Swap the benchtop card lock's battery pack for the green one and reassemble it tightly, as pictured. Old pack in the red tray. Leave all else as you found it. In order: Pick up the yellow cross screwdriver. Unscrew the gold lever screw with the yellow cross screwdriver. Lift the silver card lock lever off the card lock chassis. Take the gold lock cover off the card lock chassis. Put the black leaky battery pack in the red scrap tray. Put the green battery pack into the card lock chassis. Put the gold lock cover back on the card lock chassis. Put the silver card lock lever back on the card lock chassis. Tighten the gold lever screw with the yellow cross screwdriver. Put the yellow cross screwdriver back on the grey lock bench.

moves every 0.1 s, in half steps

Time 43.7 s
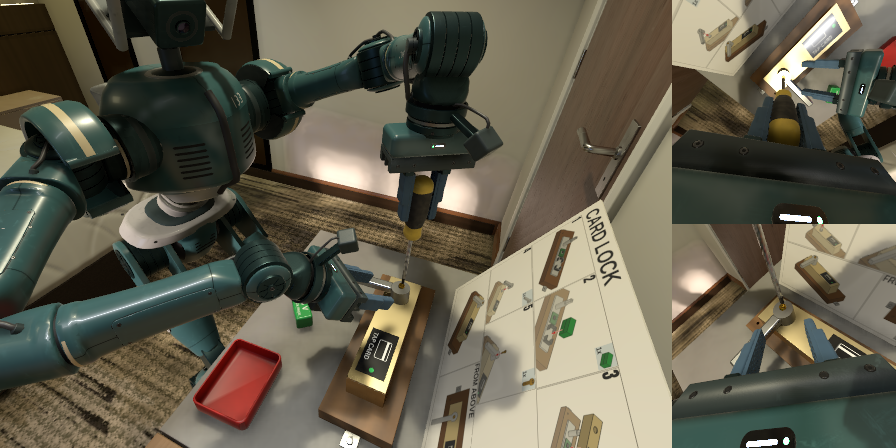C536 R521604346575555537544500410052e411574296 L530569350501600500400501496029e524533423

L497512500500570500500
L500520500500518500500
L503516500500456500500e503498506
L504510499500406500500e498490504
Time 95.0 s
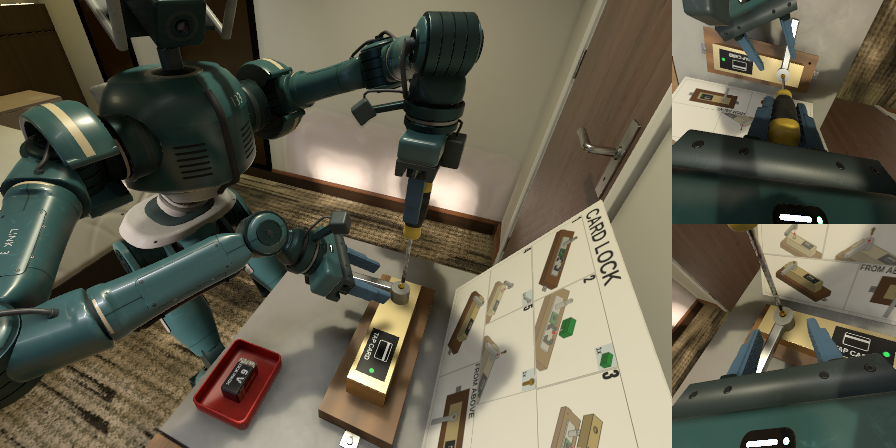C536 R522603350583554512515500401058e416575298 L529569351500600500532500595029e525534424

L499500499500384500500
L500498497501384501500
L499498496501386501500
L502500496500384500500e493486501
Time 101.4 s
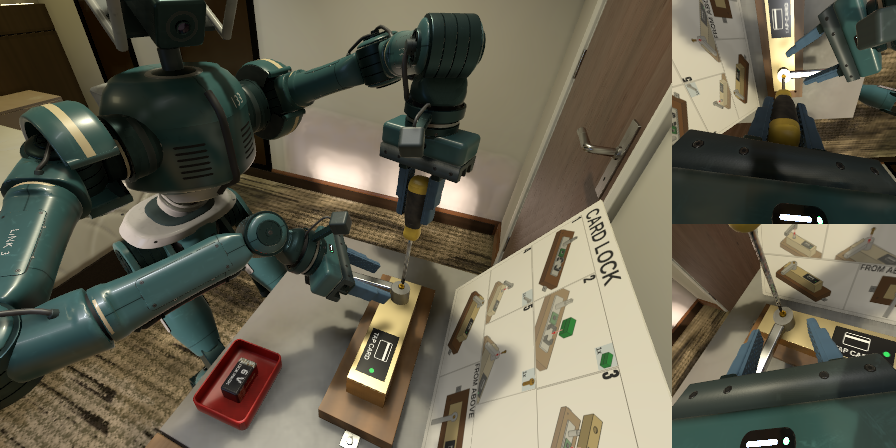C536 R522603350583554512515500401058e416575298 L529569350500600500418500558029e523531424

L501498499500384500500
L501500499500384500500e493484501
L501500499501386501500
L503500500501386501500
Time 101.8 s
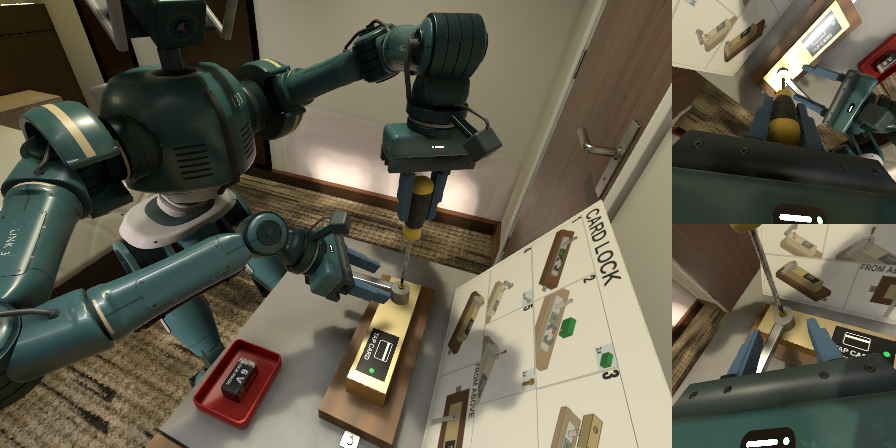C536 R522603350583554512515500401058e416575298 L530569350500600500403500476029e522529424

L503498500500384500500
L504500502500384500500
L503500503500384500500
L501500501501386501500
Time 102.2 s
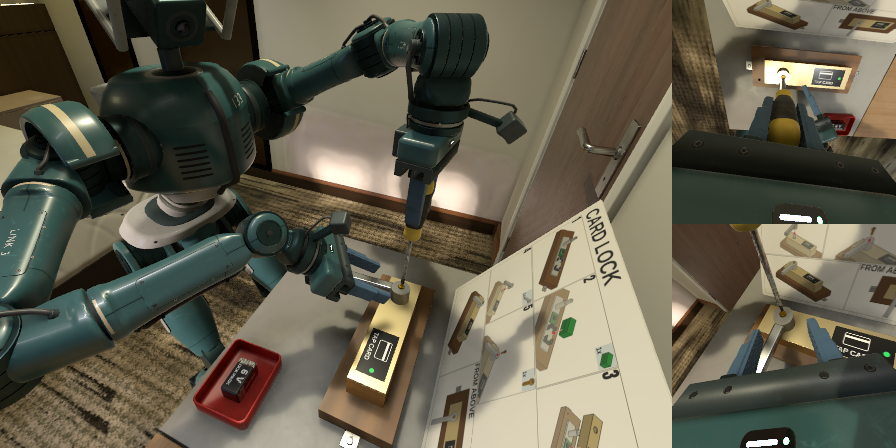C536 R522603350583554512515500401058e416575298 L530569350500600500455500411029e521527425

L501498501501386501500
L500498503501384501500
L500500503501392501500e490480504
L500510503500432500500
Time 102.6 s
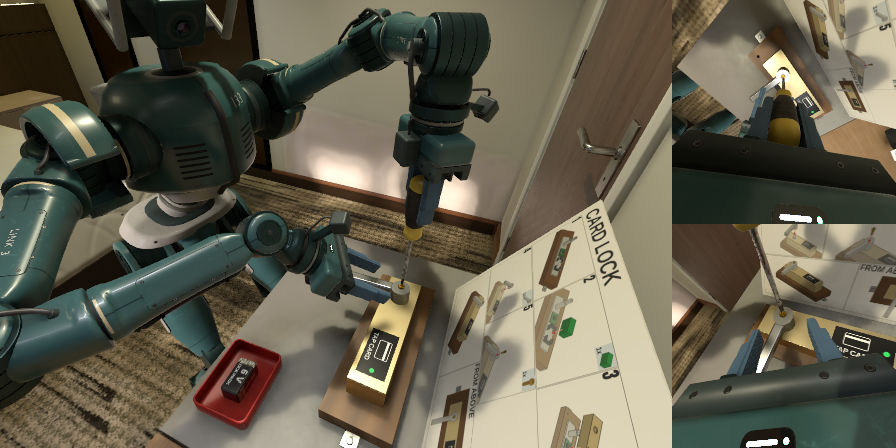C536 R522603350583554512515500401058e416575298 L531570351500600500532500405029e520524425

L499520501501482499500
L500516500500544500500
L500510497500592500500
L500508497500614500500
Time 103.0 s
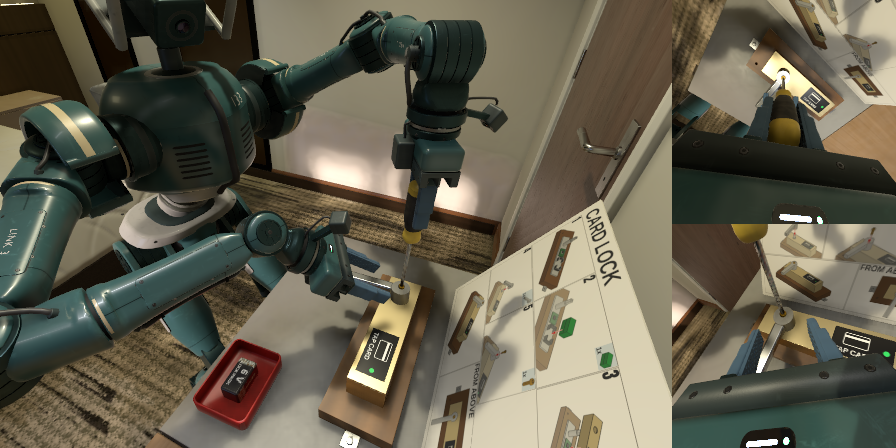C536 R522603350583554512515500401058e416575298 L530571351500600500493500400029e521525425

L500508497500616500500
L500510497500616500500
L499510499500618500500
L499510499500618500500
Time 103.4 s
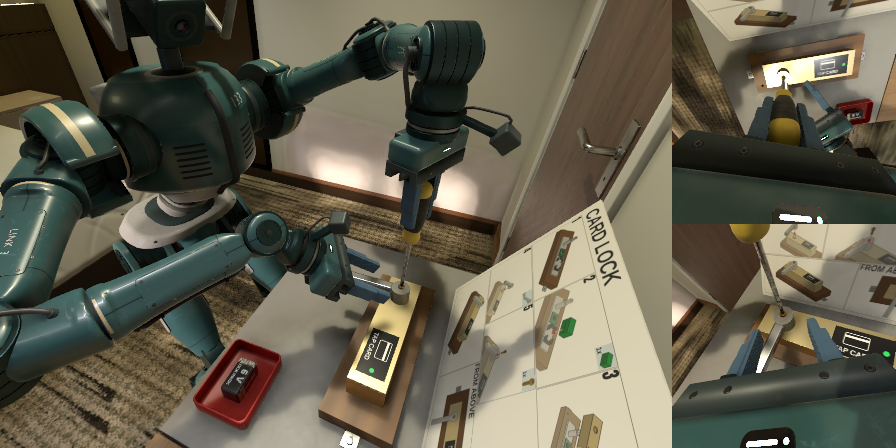C536 R522603350583554512515500401058e416575298 L530571350500600500420500440029e522528425

L499510499500618500500
L499510499500618500500
L499510501500618500500
L499510501500618500500
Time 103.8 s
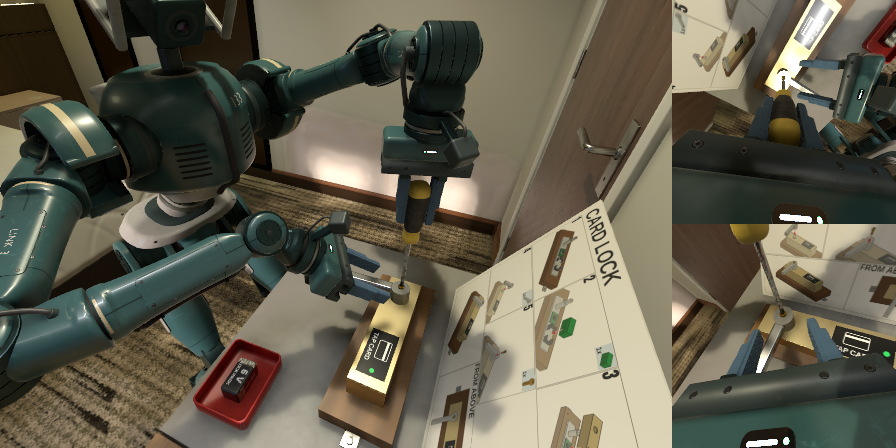C536 R522603350583554512515500401058e416575298 L529571350500600500402500521029e523531424

L500510503500618500500
L500510503500618500500e506508500
L500510503500618500500
L500510503500618500500
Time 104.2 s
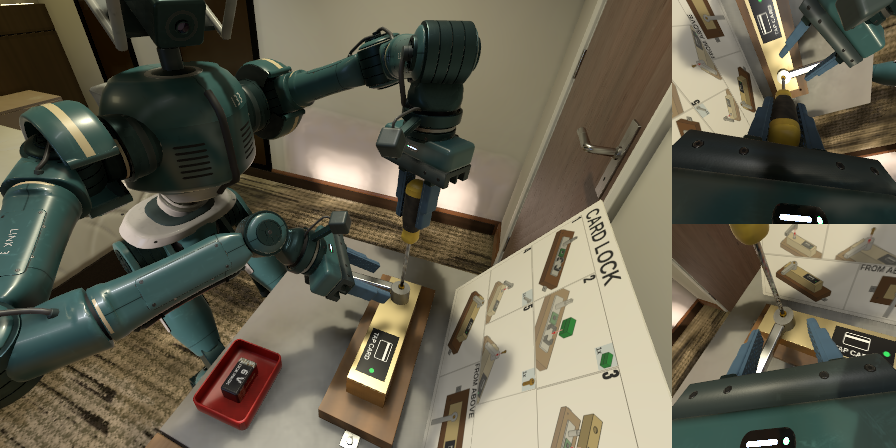C536 R522603350583554512515500401058e416575298 L529571351500600499443501582029e524532425

L501510501500616500500
L503510503500616500500
L503510503500618500500
L503510503500618500500
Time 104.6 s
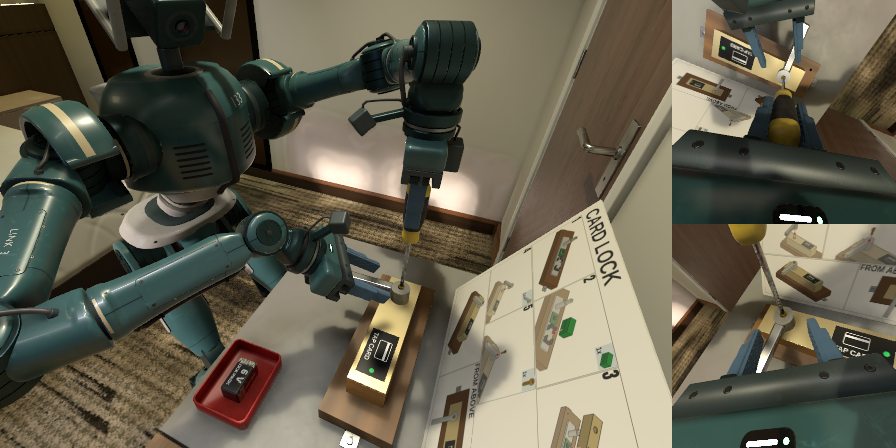C536 R522603350583554512515500401058e416575298 L529571351500600500535500594029e525535425

L503510503500616500500
L504510502500618500500
L504510502500610500500
L503510500500570500500
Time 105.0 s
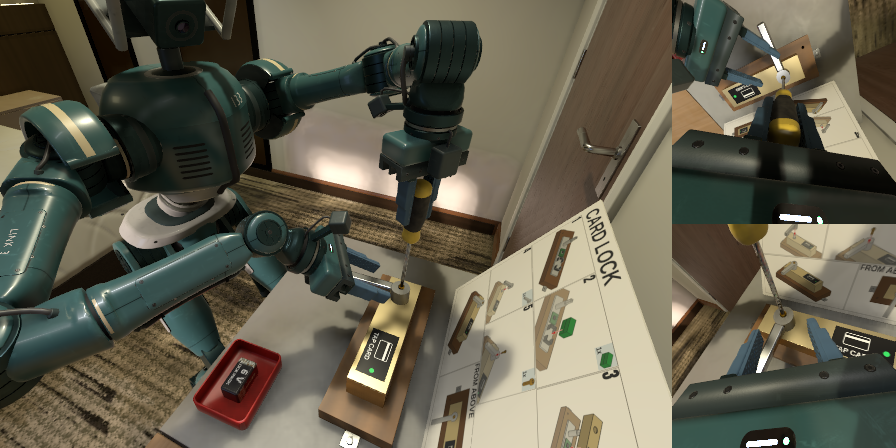C536 R522603350583554512515500401058e416575298 L529571352500600500591500541029e526537425

L503510500500528500500
hold
hold
L501498499
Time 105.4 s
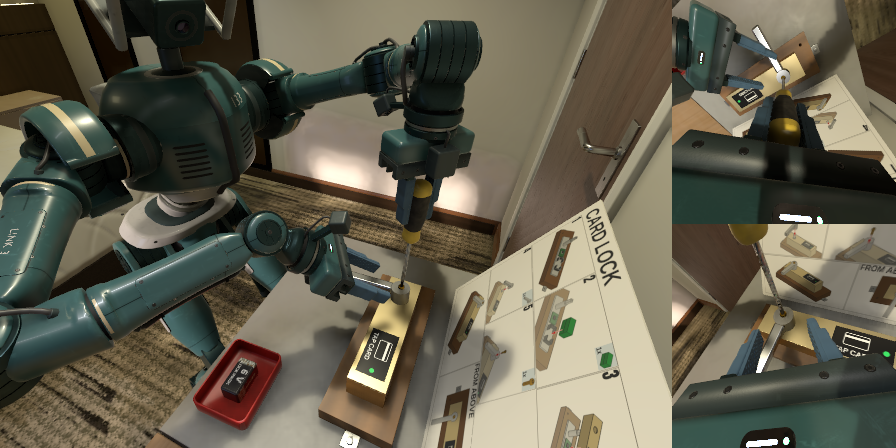C536 R522603350583554512515500401058e416575298 L530571352500600500593500536029e526537425

L501490499500494500500
L500488500500454500500
L497492500500410500500e496484501
L496498498501388501500
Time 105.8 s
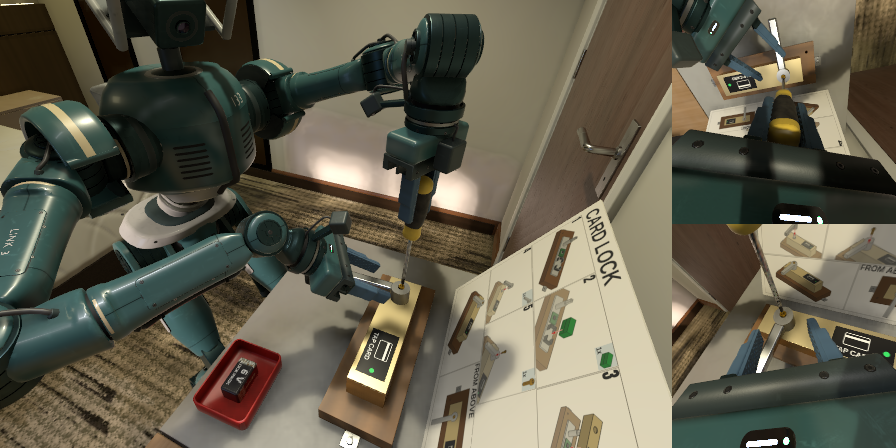C536 R522603350583554512515500401058e416575298 L529570351500600500569500573029e526535424

L497498497501384501500
L499500496500386500500
L500500497500384500500
L499500499501384501500
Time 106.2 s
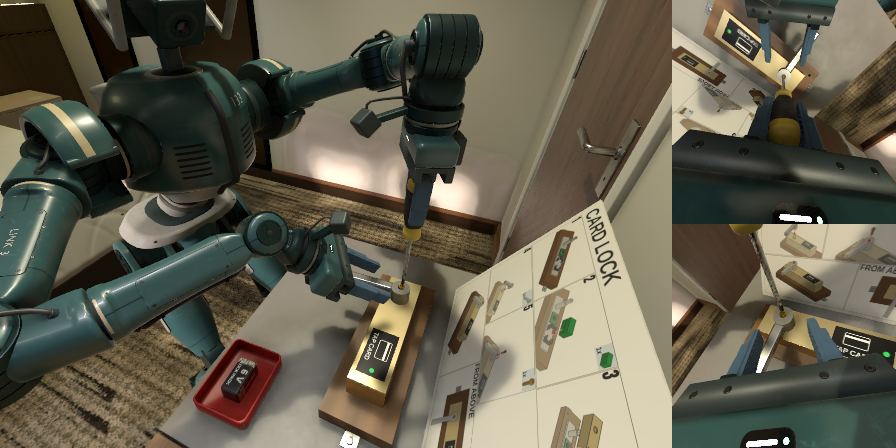C536 R522603350583554512515500401058e416575298 L529570351500600500490500600029e525533424

L500498497501384501500
L502498496500384500500
L503498497500384500500e493484498
L501500499501384501500
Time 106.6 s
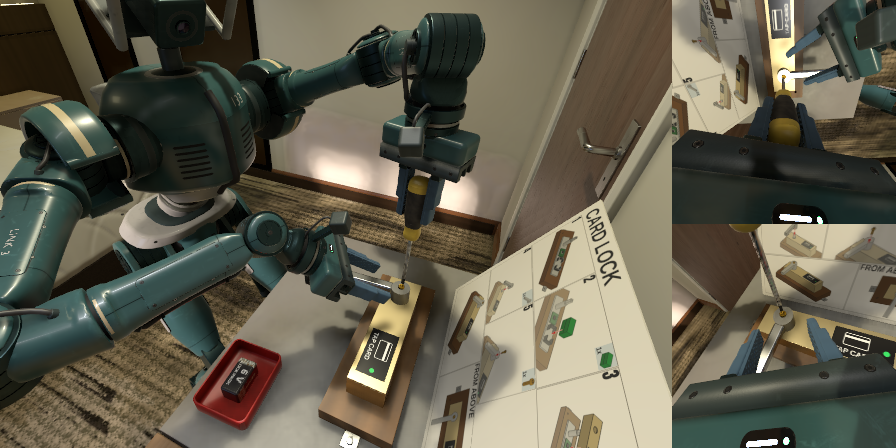C536 R522603350583554512515500401058e416575298 L529570350500600500418500557029e523531424

L501500499501384501500
L501500499500386500500
L503500500501384499500
L503500500501384501500
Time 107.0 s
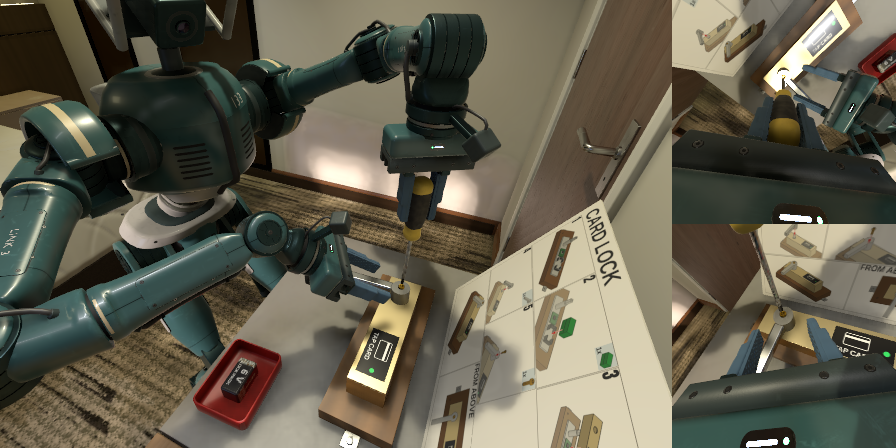C536 R522603350583554512515500401058e416575298 L530570350500600500403500476029e522529424

L503500500501384501500
L504498502500386500500
L501498501500386500500e493482501
L501500501501384501500
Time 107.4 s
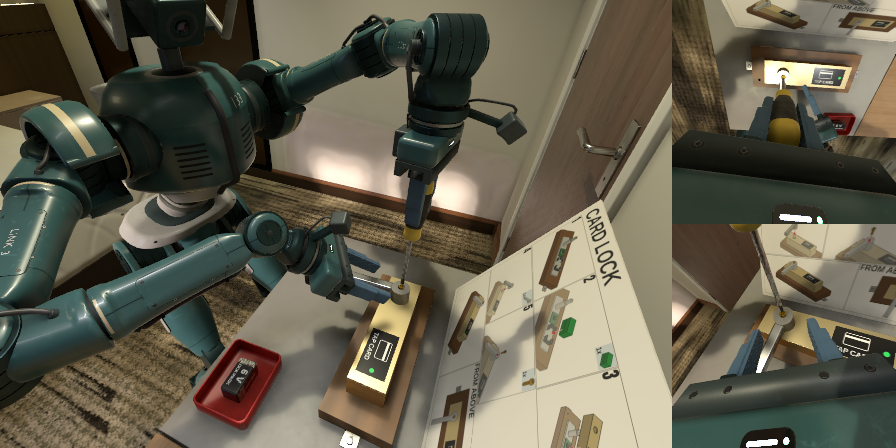C536 R522603350583554512515500401058e416575298 L530570350500600500454500411029e521527425

L501500501501384501500
L501500504503384500500
L500500503500392500500
L500510503500432500500
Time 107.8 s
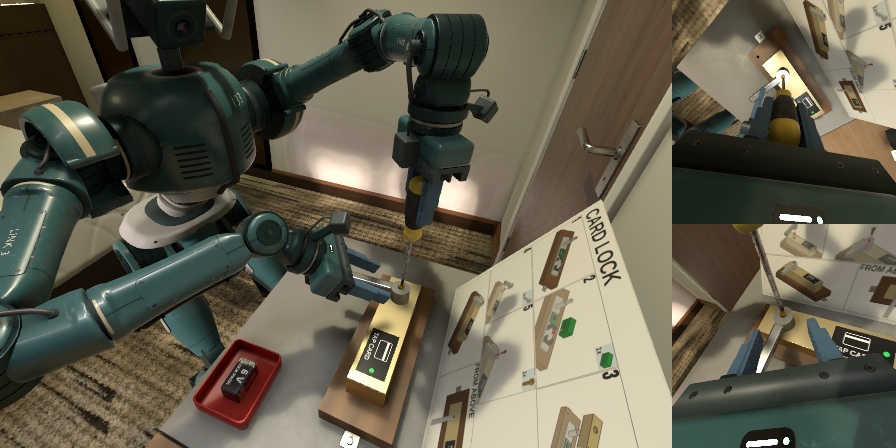C536 R522603350583554512515500401058e416575298 L531570351500600499532499405029e520524425

L501518501500482500500
L501514499500544500500
L500508497500590500500
L499508496500612500500
